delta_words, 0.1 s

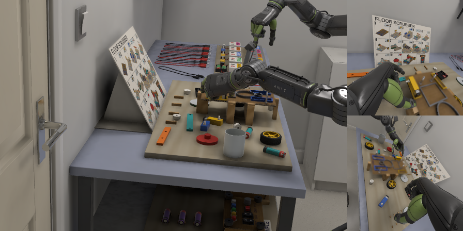R 366 401 2001, 0 100 0, -78 0 -63, 49, tips 15 3 124, 15 91 125, 6 44 74, -10 40 66, -21 40 59. L 173 504 1673, 9 66 74, 99 2 -13, 53, tips 15 0 124, 15 -94 125, 6 -43 74, -10 -41 66, -22 -39 59. Base. Camera 1453, 2 34 94, 100 -6 0

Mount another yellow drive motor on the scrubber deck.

R right 0 tipaway 0 close 1t500500500m500500500r500499500l500500500 L left 3 down 15 near 4 tipnear 10 cw 5 tipleft 3 open 1t500500500i500500500m500500500r500500499l500500501
